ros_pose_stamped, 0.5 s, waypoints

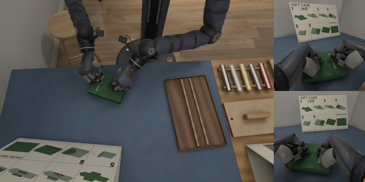R 503 -117 843, 30 61 -74, 95 -23 20, 0, tips 21 44 80, 17 47 124, 6 44 74, -10 40 66, -22 38 59. L 503 -72 841, 22 -61 -76, -97 -10 -20, 0, tips 21 -44 80, 17 -50 125, 6 -43 74, -10 -40 66, -22 -39 60. Base. Camera 751 107 1501, -35 -9 -93, -26 96 1
right_pose: {position: {x: 0.5028, y: -0.1171, z: 0.8428}, orientation: {x: -0.709, y: -0.605, z: -0.334, w: 0.143}}
right_gripper: {position: 0.0000}
right_thumb: {thumb_x: 0.0208, thumb_y: 0.0441, thumb_z: 0.0802}
right_index: {index_x: 0.0173, index_y: 0.0472, index_z: 0.1243}
right_middle: {middle_x: 0.0059, middle_y: 0.0437, middle_z: 0.0743}
right_ring: {ring_x: -0.0103, ring_y: 0.0404, ring_z: 0.0662}
right_little: {little_x: -0.0225, little_y: 0.0383, little_z: 0.0593}
left_pose: {position: {x: 0.5026, y: -0.0718, z: 0.8406}, orientation: {x: 0.672, y: -0.655, z: 0.312, w: 0.152}}
left_gripper: {position: 0.0000}
left_thumb: {thumb_x: 0.0211, thumb_y: -0.0443, thumb_z: 0.0804}
left_index: {index_x: 0.0168, index_y: -0.0499, index_z: 0.1251}
left_middle: {middle_x: 0.0061, middle_y: -0.0434, middle_z: 0.0744}
left_ring: {ring_x: -0.0099, ring_y: -0.0399, ring_z: 0.0663}
left_little: {little_x: -0.0221, little_y: -0.0386, little_z: 0.0597}
base: {forward: 0.0000, left: 0.0000, turn_left: 0.000}

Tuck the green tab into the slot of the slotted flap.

right_pose: {position: {x: 0.5031, y: -0.1188, z: 0.8486}, orientation: {x: -0.709, y: -0.605, z: -0.332, w: 0.143}}
right_thumb: {thumb_x: 0.0208, thumb_y: 0.0443, thumb_z: 0.0799}
right_index: {index_x: 0.0173, index_y: 0.0500, index_z: 0.1253}
right_middle: {middle_x: 0.0061, middle_y: 0.0439, middle_z: 0.0750}
right_ring: {ring_x: -0.0101, ring_y: 0.0403, ring_z: 0.0666}
right_little: {little_x: -0.0220, little_y: 0.0381, little_z: 0.0597}
left_pose: {position: {x: 0.5031, y: -0.0580, z: 0.8589}, orientation: {x: 0.669, y: -0.657, z: 0.312, w: 0.153}}
left_thumb: {thumb_x: 0.0211, thumb_y: -0.0437, thumb_z: 0.0802}
left_index: {index_x: 0.0164, index_y: -0.0522, index_z: 0.1255}
left_middle: {middle_x: 0.0060, middle_y: -0.0434, middle_z: 0.0743}
left_ring: {ring_x: -0.0100, ring_y: -0.0394, ring_z: 0.0668}
left_little: {little_x: -0.0221, little_y: -0.0386, little_z: 0.0596}
